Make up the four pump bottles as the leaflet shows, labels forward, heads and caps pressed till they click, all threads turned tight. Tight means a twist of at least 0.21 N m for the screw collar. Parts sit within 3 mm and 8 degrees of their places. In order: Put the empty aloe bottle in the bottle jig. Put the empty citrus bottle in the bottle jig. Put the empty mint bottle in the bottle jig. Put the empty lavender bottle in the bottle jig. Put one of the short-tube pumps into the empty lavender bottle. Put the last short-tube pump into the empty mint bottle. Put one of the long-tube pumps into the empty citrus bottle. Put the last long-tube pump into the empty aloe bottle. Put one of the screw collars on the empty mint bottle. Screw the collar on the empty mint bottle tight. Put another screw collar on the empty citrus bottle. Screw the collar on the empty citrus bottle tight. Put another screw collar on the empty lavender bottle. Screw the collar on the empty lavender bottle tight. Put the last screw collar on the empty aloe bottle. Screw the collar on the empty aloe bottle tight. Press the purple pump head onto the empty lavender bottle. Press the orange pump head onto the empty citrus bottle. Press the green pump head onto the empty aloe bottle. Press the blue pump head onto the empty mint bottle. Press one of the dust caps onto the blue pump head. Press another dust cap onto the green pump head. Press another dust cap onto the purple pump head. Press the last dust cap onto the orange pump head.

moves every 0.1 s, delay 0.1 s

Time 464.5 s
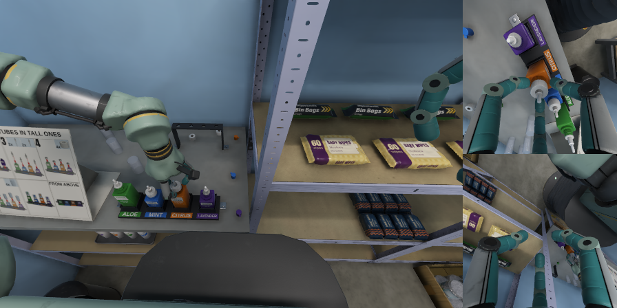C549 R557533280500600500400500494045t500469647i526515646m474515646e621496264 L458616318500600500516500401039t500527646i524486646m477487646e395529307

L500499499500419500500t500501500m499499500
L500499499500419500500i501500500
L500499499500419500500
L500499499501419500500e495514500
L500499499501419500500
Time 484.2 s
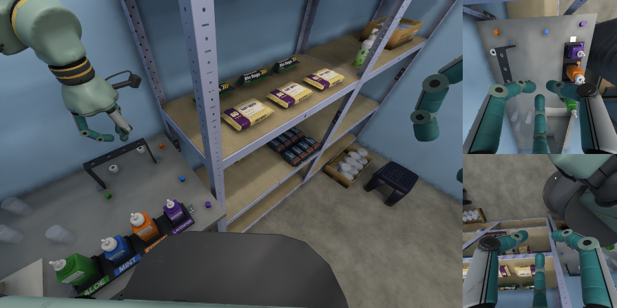C549 R557533280500600500400500494045t500469647i526515646m474515646e621497264 L428576332500600503591501459016t500519642i512493641m488493641e377514281

L454476531501506501500t500505502
L450506538502507501500e496513506
L453533543502507501500
L460549545502507501500i501500500m499500500
L469558546502506501500
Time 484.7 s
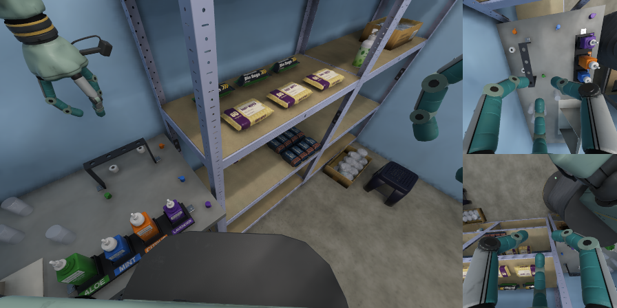C549 R557533280500600500400500494045t500469647i526515646m474515646e621497264 L412568343500600505587502451042t500529647i525485647m475485647e377513280

L477563547503506502500
L485565547503506502500
L491567547503506501500
L495568546503506501500
L497570544503506501500
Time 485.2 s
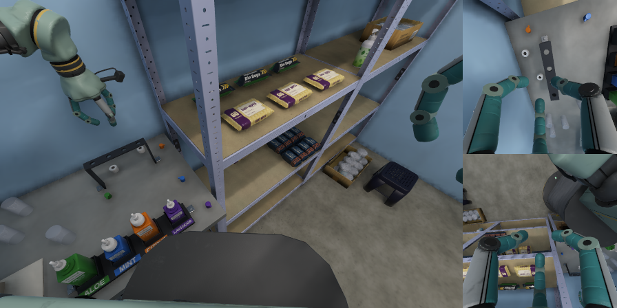C549 R557533280500600500400500494045t500469647i526515646m474515646e621497264 L402592361499600507583504444043t500529647i525485647m475485647e380526291

L498572541503507501500
L499573537503507501500
L499573527503506501500
L500570517503505501500
L501561507503505500500
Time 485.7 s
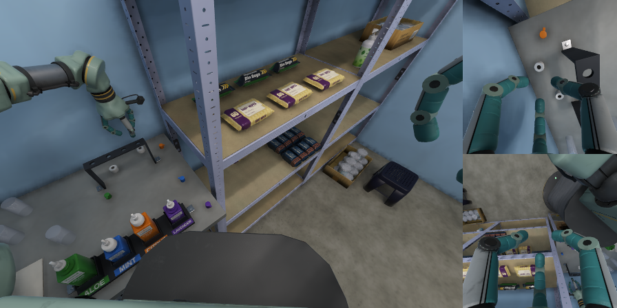C549 R557533280500600500400500494045t500469647i526515646m474515646e621497263 L400619377498600509578507437043t500529647i525485647m475485647e388542304

L501548502
L501531500502503500500
hold
hold
hold
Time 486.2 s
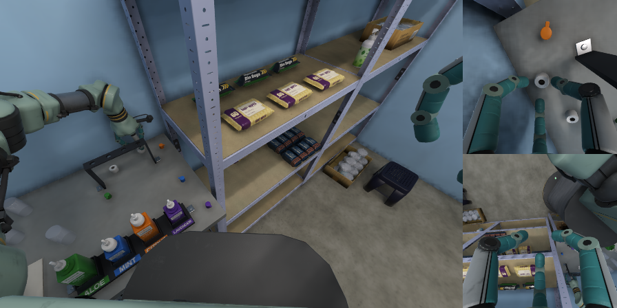C549 R557533280500600500400500494045t500469647i526515646m474515646e621497263 L400638380499599511575509434043t500529647i525485647m475485647e391554307

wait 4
L501498498
hold
hold
hold
L500506498t500497499i496502499m504502499
L500514497t500494498i492505497m508505497
